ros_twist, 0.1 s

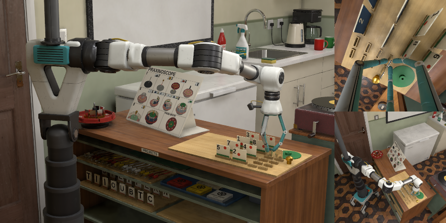R 246 -798 869, 0 0 -100, 90 -44 0, 18, tips 0 -16 199, 13 8 199, -13 8 199. Base. Camera -1827 -902 1543, 94 24 -25, 24 -97 0

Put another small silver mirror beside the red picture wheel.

twist: {linear: {x: 0.000, y: 0.000, z: 0.000}, angular: {x: 0.00, y: 0.00, z: 0.00}}
gripper: {position: 0.016}
thumb: {thumb_x: 0.000, thumb_y: 0.025, thumb_z: 0.003}
index: {index_x: -0.015, index_y: -0.011, index_z: 0.000}
middle: {middle_x: 0.009, middle_y: -0.009, middle_z: 0.000}
cmd_vel: {linear: {x: 0.000, y: 0.000}, angular: {z: 0.00}}
